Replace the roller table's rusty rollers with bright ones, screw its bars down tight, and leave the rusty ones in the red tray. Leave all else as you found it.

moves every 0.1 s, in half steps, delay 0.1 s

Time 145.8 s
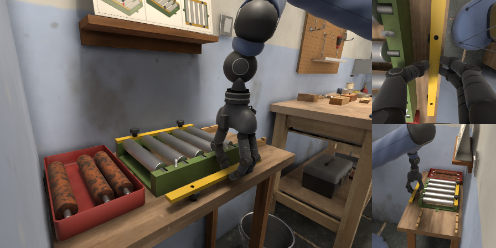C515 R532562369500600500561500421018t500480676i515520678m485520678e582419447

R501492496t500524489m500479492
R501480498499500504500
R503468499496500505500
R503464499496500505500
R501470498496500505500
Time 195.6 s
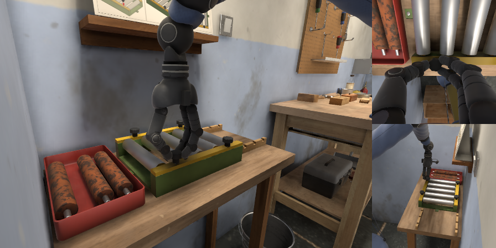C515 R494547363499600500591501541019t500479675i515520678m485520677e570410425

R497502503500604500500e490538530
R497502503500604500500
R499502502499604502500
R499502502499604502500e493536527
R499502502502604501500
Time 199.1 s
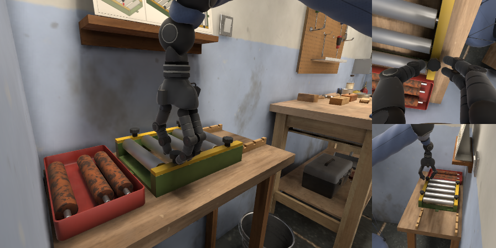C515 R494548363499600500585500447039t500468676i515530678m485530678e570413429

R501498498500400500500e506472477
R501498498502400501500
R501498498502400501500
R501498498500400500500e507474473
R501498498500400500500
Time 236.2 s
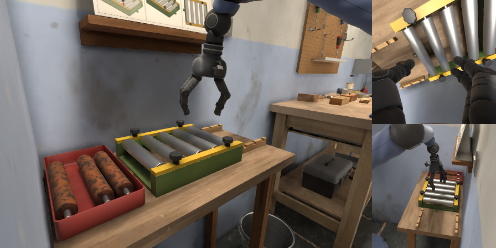C515 R517526407491599510406495466094t500441677i515558678m485557678e610410460

R533448416489452483500t500499500e501476479
R526456431490460486500e501482484
R521464444491468489500e500486487
R514474458492478491500e500492494
R510482472494486494500
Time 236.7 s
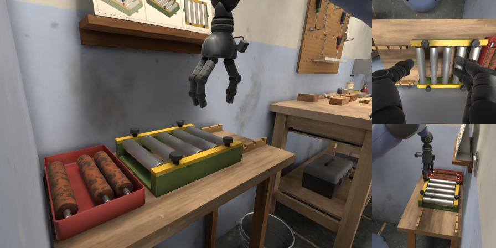C515 R523518392498600502419499441096t500440677i515558678m485558678e610404454

R505490485497492497500
hold
hold
hold
hold
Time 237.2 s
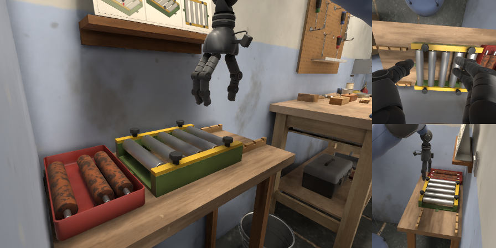C515 R523517391499600500422500438096t500440677i515558678m485558678e610404454

hold
hold
hold
hold
hold
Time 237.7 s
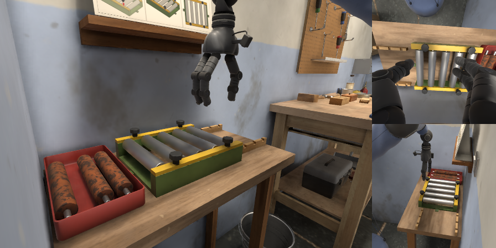C515 R523517391499600500421500438096t500440677i515558678m485558678e610404454

done
